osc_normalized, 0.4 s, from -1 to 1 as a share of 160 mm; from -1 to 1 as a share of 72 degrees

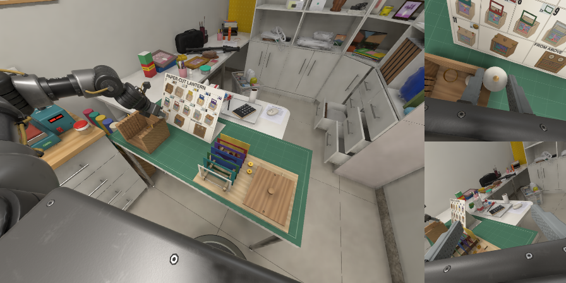R 413 -438 383, 83 56 -7, 54 -83 -15, 110. L 594 463 187, 58 0 -81, -12 -99 -9, 37. Base. Head 18 49. Camera 124 24 645, 62 20 -76, 31 -95 0

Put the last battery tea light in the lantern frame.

[0.000, 0.002, 0.001, 0.000, 0.000, 0.000, -1.00, 0.010, 0.547, -0.044, 0.006, -0.006, 0.136, 0.48, 0.000, 0.000, 0.000, 0.000, 0.000]
